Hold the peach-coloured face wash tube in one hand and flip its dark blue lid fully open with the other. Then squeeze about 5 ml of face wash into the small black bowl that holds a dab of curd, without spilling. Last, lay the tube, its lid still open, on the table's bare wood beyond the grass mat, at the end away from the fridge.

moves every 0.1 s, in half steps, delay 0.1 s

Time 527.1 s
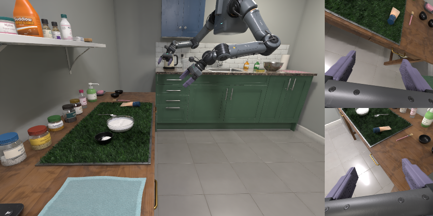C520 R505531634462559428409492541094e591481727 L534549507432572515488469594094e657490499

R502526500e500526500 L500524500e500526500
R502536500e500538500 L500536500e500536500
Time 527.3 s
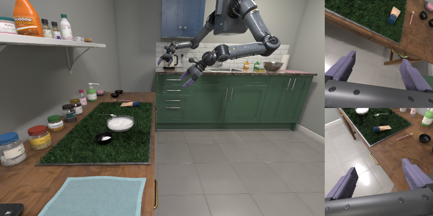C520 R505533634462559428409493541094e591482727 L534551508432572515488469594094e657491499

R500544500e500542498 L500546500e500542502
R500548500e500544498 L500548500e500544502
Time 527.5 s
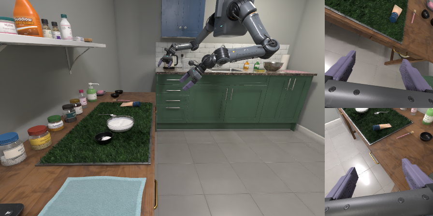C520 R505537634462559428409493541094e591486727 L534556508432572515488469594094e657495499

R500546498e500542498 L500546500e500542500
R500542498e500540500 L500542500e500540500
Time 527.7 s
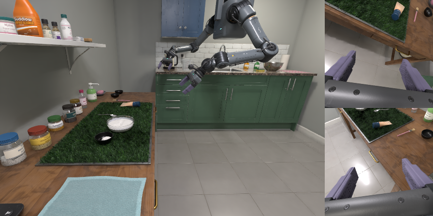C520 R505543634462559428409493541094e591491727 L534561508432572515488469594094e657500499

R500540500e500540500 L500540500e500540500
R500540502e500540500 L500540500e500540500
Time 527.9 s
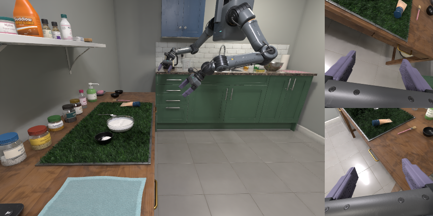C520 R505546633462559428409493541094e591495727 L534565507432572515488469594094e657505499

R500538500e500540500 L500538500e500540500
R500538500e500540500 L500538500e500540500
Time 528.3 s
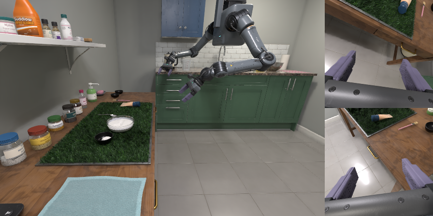C520 R505555634462559428409493541094e591504727 L534574508432572515488469594094e657514499

R500538500e500538500 L500538500e500540500
R500538500e500538500 L500538500e500538498
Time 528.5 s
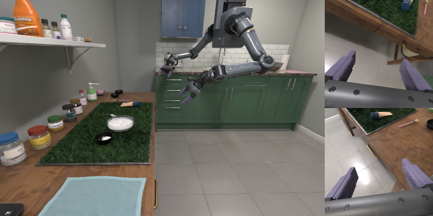C520 R505561634462559428409493541094e591509727 L534580507432572515488469594094e657518499

R500538500e500538500 L500538500e500538498
R500538500e500538500 L500538500e500540500
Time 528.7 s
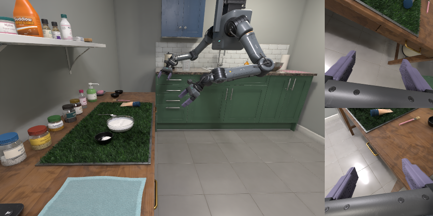C520 R505565634462559428409493541094e591513727 L534584508432572515488469594094e657522499

R500532500e500538502 L500532500e500538498
R500522500e500530504 L500522500e500532496
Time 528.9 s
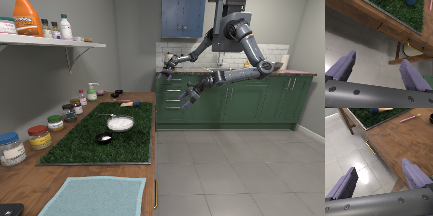C520 R505568634462559428409493541094e591517727 L534587508432572515488469594094e657527499

Re500516502
hold
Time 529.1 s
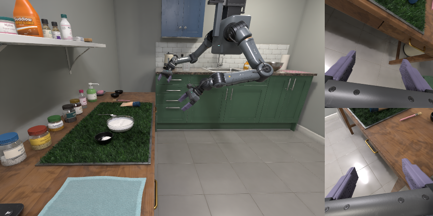C520 R505571634462559428409492541094e591521727 L534590508432572515488469594094e657530499

hold
hold
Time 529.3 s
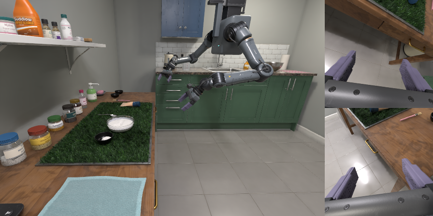C520 R505571634462559428409492541094e591521727 L534589507432572515488469594094e657531499

L500502500
hold
B501505503
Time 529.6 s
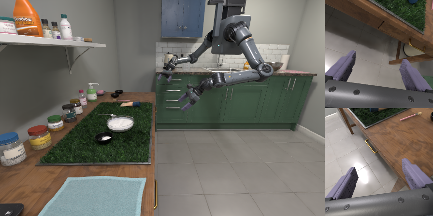C520 R505571634462559428409493541094e591521727 L534590507432572515488469594094e657531499

B503515508
B506526514
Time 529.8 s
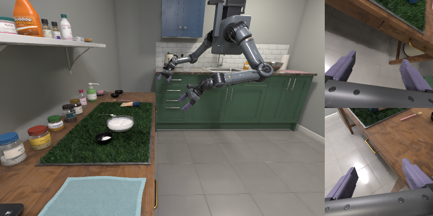C520 R505571633463559428409492541094e591521726 L535590507432572515488469594094e657531498

B508537520
B510546525
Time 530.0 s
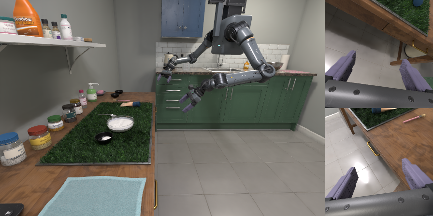C520 R503571625464559427408493539094e587521720 L536590500432572514486469594094e658531493

B511553529
B512558532
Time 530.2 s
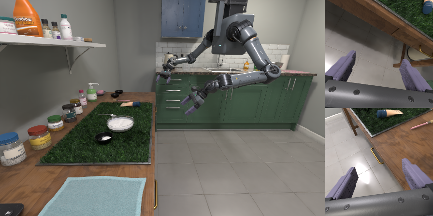C520 R501571614466559426407492537094e582521708 L537590490431572512484469594094e661531484

B513562534
B513563535
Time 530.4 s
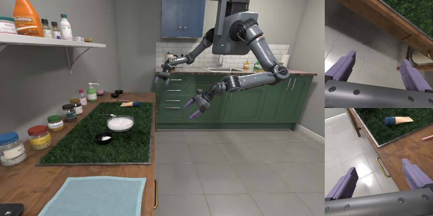C520 R499571590470559425405492531094e574521692 L542590468431572508478469592094e664531473

B513562534
B512559532
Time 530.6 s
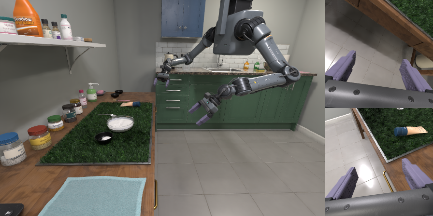C520 R497571568475559423404492526094e567521675 L547590448430572504473469591094e669531460

B511554530
B510547526
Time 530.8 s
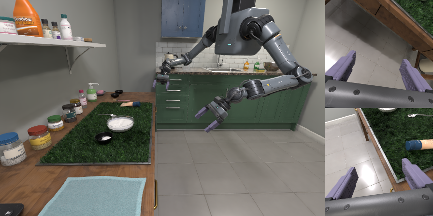C520 R497571547478559422403493521094e562521657 L553590431430572501469469590094e674531448

B508539521
B506529516
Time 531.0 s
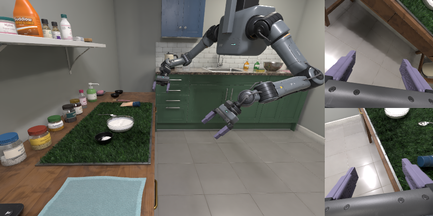C520 R498571530482559421402493517094e558521643 L559590416430572498465469588094e679531439

B504518510
B502507504
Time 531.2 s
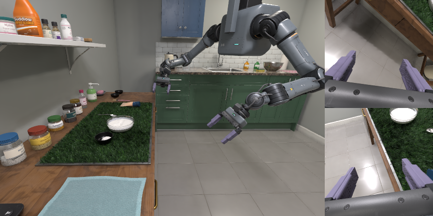C520 R499571520484559421401493515094e556521634 L563589407430572496463469587094e682531433

B503505503
B507512507
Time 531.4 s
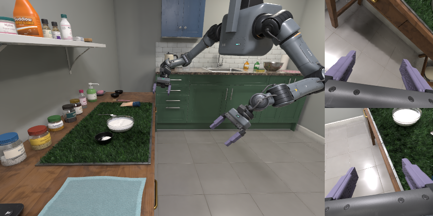C520 R499571517484559420401493514094e555521631 L564590404431572495462469587094e683531431

B513524513
B519534518
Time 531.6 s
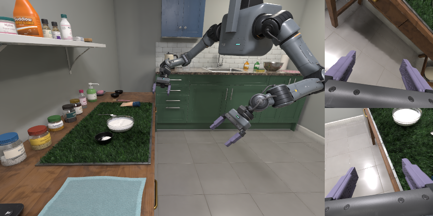C520 R499571515485559421401492513094e554521629 L564590403431572495461468587094e684531430

B523542523
B525549526
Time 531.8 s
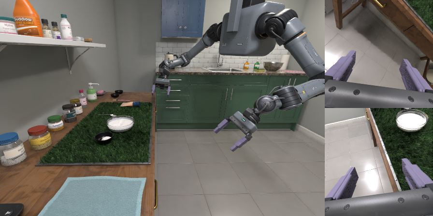C520 R498571502487559420401493510094e550521618 L566590392431572493459469586094e685531423

B528554528
B530557530
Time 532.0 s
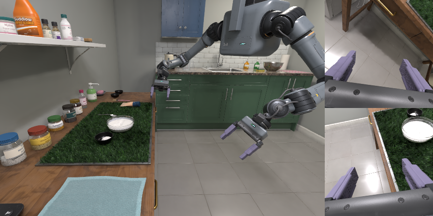C520 R497571490490559420401492507094e545521603 L569590382431572491456469584094e687531414

B530558531
B529556531
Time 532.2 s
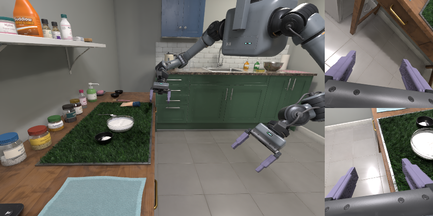C520 R497571470493559419400493503094e539521585 L574590365431572488453469582094e690531402

B528554530
B526550527
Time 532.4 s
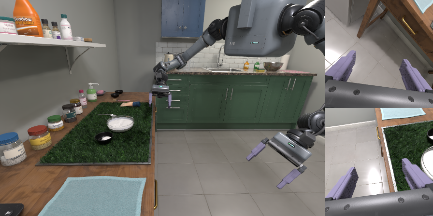C520 R498571444498559419400492497094e534521566 L581590344432572484448469579094e694531391

B523544524
B520536520
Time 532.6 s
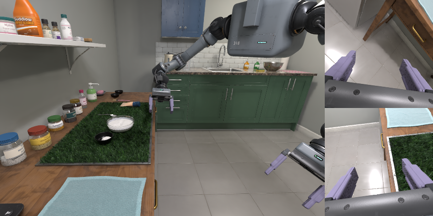C520 R500571430501559419400493494094e531521549 L585590333433572481445469578094e698531381

B515528515
B510519510
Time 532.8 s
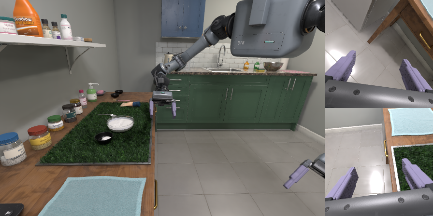C520 R502571414504558419401493490094e529521536 L591589320434572479442469576094e701531373

B505509505
hold
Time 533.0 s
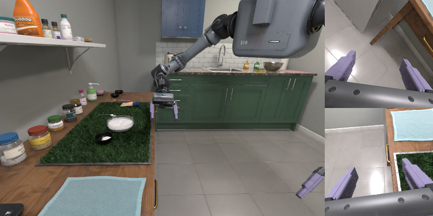C520 R503571404506559419401493488094e528521529 L595589312434572477441469574094e703531369

hold
hold
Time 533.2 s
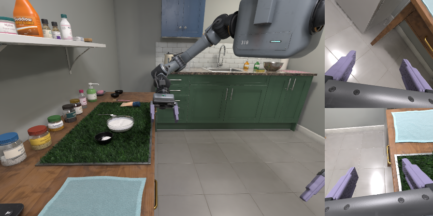C520 R503571403506559419401493487094e528521528 L595590312434572477441469574094e704531369

hold
hold
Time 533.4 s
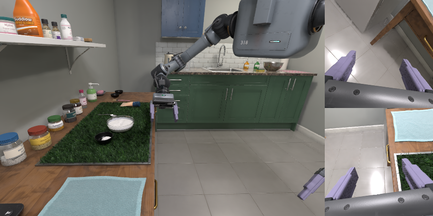C520 R503571404506559419401493487094e528521529 L595590312434572478441469574094e703531369

hold
R495500513502502498500 L493496509500504500500
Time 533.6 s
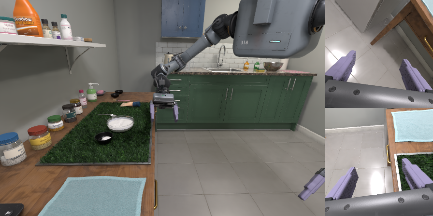C520 R503571404506559419401493487094e528521529 L595590312434572477440469574094e703531369

R491498531504506496500 L486492521498508498500
R480496558507512495500 L472484537498514498500
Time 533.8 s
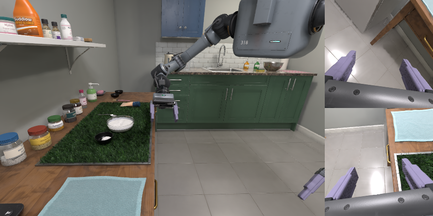C520 R503571405506559420401493488094e528521529 L594589313434572478441469575094e703531369

R473494580509516493500 L460480552498518498500
R470494593513520491500 L453474559496522498500
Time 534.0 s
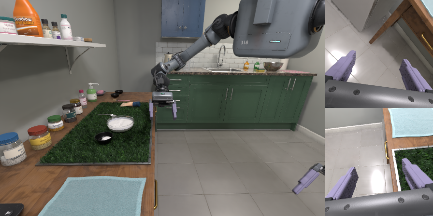C520 R501571411503561421400495492094e528519534 L592588316434572481445470578094e703530368

R468494595513522489500 L455474562496524496500e480506482
R468496593511522489500 L453474561496524498500
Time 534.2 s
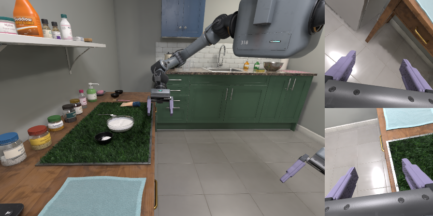C520 R498570421499565424400499500094e529514541 L586585323433573485451472583094e702530365

R468498593511522491500 L453474563496524500500
R468496593511524491500 L453474563496524500500
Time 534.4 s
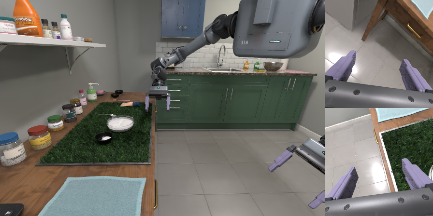C520 R494569431496568427400503508094e530509548 L581582330433573490458474587094e699531364

R468498593511526491500 L453474561496524498500
R468498591511526493500 L453472561496524500500e458512479
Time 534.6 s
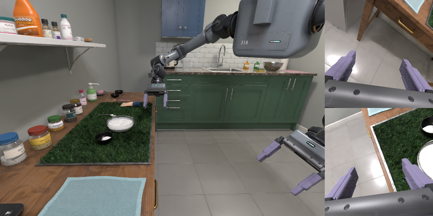C520 R490569442492571430402506518094e531502554 L576579337432573495467475591094e696532361

R466498591511526493500 L453472561498524500500e456514483
R468498589511526491500 L453474563498524500500e452514483
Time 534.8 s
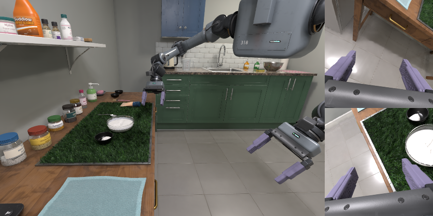C520 R488569449488574433404507525094e532495559 L572577342433574499473477593094e691533359

R467498587511528493500 L453472561496524502500
R469502585511530493500 L453474561496524502500
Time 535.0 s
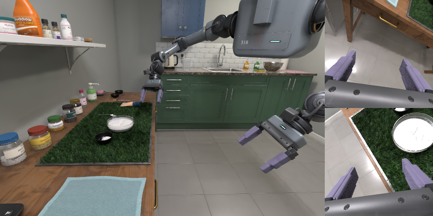C520 R483569462483578439408509538094e533488563 L566573350433574505484478596094e686535357

R471502585511530493500 L455474562498524502500
R469502583509532495500 L453472561498524504500
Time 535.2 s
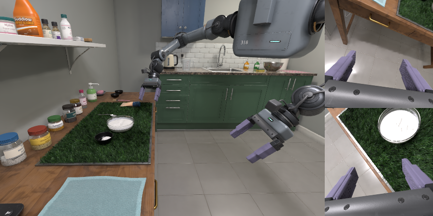C520 R480569471478580445413510548094e534481566 L560570357433574510493480598094e680536355

R469502579508532497500 L453472563498524504500e436514495
R472504577508532497500 L455472564498524504500e434514499
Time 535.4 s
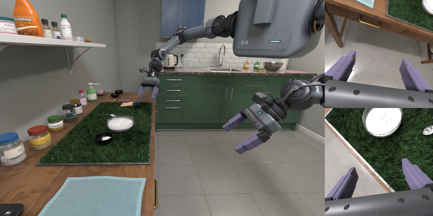C520 R476569480474583450420510559094e535474567 L555567364433573516502481598094e674537353

R470506573508534497500 L453472561498522504500e432510499
R470506569506534497500 L453472561496522504500e432508501
